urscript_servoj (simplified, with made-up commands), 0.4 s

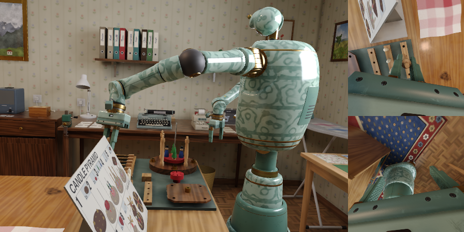R joints 75 36 -114 100 -132 71 -126, 370 -173 86, 0 1 -100, 0 -100 -1, 110. L joints 75 84 -97 72 98 -83 128, 309 706 207, -10 33 -94, 95 32 1, 19. Torso joints 454. Base. Camera -486 1351 483, 61 -78 -15, -78 -62 5
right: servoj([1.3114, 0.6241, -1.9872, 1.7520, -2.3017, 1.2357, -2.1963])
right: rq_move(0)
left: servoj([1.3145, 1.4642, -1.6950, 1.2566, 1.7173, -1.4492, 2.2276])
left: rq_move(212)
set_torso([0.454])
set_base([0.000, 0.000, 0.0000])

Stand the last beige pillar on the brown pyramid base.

left: servoj([1.3657, 1.4750, -1.6045, 1.6143, 1.6895, -1.6573, 2.3471])
left: rq_move(255)
